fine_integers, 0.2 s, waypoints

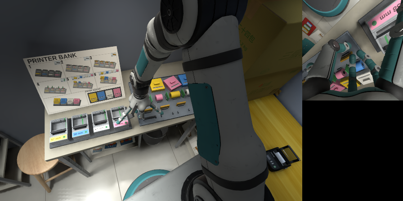R 490 -32 88, -7 2 -100, 97 -22 -7, 20, tips 0 -18 147, 113 -36 129, 11 14 147, -11 14 146, -110 -36 132. Base. Camera 148 174 815, 44 -34 -83, -49 -87 10
49005,-3217,8750,-24117,-19220,606,1978,0,-1806,14675,11298,-3641,12899,1083,1424,14654,-1055,1423,14628,-10987,-3554,13199,0,0,0

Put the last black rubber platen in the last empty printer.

47605,-7397,8223,-24566,-19372,151,1981,0,-1817,14678,11288,-3619,12863,1099,1450,14724,-1061,1461,14671,-11234,-3665,12870,-24,9,0
